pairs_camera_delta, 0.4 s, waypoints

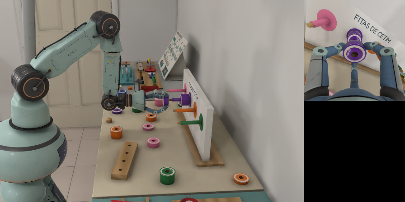R 58 -5 1525, 100 -1 7, 7 37 -92, 51, tips 0 -33 146, 30 17 146, -29 17 146. Base. Camera 729, 1 -92 -38

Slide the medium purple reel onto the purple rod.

position x=+34 y=+0 z=+2 grip=-14 thumb thumb_x=+0 thumb_y=+11 thumb_z=-3 index index_x=-14 index_y=-8 index_z=-4 middle middle_x=+14 middle_y=-8 middle_z=-4 | base forward=+0 left=+0 turn_left=+0.0
